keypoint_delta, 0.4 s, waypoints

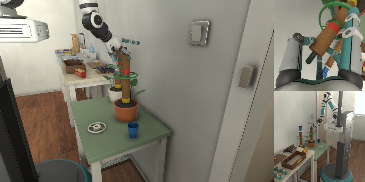R -64 137 882, 51 69 52, -69 -3 72, 45, tips 0 -30 145, 100 -32 140, 17 26 146, -17 26 146, -100 -32 140. Camera 510, 0 36 93, 100 -1 0

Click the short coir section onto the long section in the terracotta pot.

R499510499489500512510501490t500539473i500500500m480464472r519465474l500500500
